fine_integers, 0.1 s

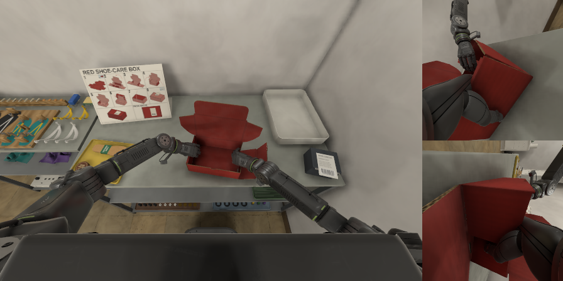R 485 -136 41, 79 -9 -61, 10 99 -2, 0, tips 16 36 103, 17 45 106, 3 43 105, -12 40 103, -24 40 92. L 498 84 23, 35 -18 -92, 21 97 -11, 5, tips 10 -22 106, 17 -38 98, 4 -39 96, -8 -39 96, -23 -57 92. Base. Head 0 56. Camera 118 -3 713, 56 0 -83, 0 -100 0
48494,-13593,4145,1008,22210,-754,0,1604,3555,10260,1688,4517,10617,253,4270,10501,-1192,4019,10310,-2419,4036,9189,49757,8397,2347,2693,27492,-2058,452,1000,-2175,10575,1693,-3834,9842,393,-3940,9616,-848,-3878,9601,-2343,-5721,9160,0,0,0,-7,9770

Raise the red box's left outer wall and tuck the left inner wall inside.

48711,-13549,4035,1011,22175,-717,0,1561,5943,8963,1618,2649,9798,352,3538,10094,-1050,3607,10108,-2372,3812,9108,49728,8690,1043,2680,27414,-2285,0,1662,-5723,9121,1661,-2701,9102,455,-3154,9033,-855,-3056,9045,-2327,-5750,9158,7,1,2,16,9758
